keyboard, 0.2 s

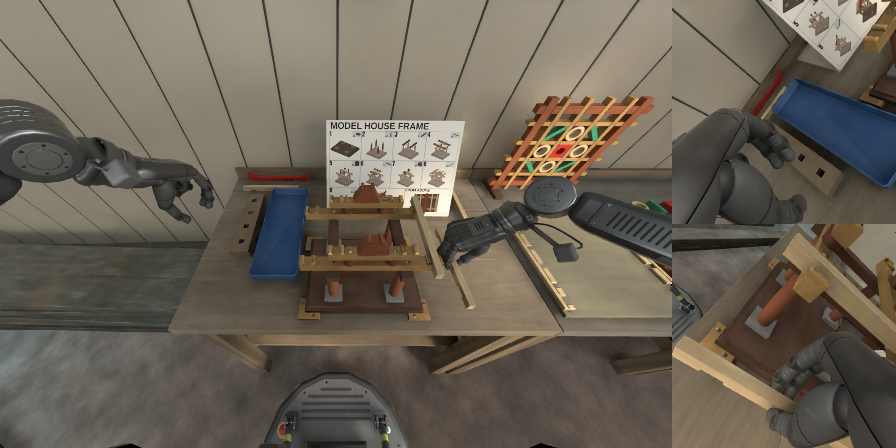R 281 467 287, 0 100 0, -100 0 0, 9, tips 15 34 124, 24 58 126, 7 58 125, -10 41 58, -21 41 53. L -289 327 326, 0 100 -1, -42 -1 -91, 34, tips 15 -22 124, 23 -71 125, 7 -71 125, -10 -40 66, -22 -39 59. Base. Head 0 45. Camera 1350, 0 75 66, 100 0 0

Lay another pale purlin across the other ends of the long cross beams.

R> a6 r45 w1 x9 ring 0 1 -1 little 0 1 -1
